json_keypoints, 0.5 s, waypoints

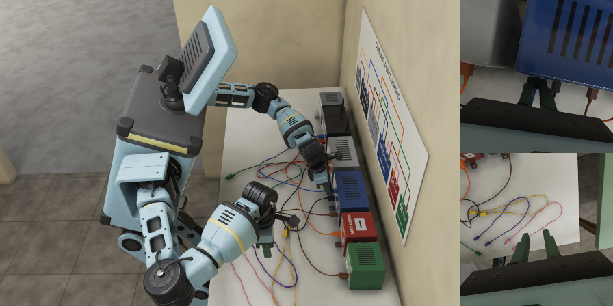R 366 -354 1020, 6 -1 -100, -1 -100 1, 28. L 597 62 824, 34 -1 -94, -1 -100 0, 14. Base. Camera 392 -1117 2042, -10 75 -65, 99 5 -9
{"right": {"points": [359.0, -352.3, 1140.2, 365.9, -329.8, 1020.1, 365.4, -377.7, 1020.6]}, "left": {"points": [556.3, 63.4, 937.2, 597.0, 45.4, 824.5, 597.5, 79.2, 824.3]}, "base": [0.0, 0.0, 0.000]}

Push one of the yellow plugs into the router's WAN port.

{"right": {"points": [359.0, -352.1, 1140.1, 365.9, -329.6, 1020.0, 365.5, -377.5, 1020.6]}, "left": {"points": [556.3, 64.2, 938.3, 596.9, 39.3, 825.6, 597.5, 87.1, 825.4]}, "base": [-0.1, 0.0, 0.000]}
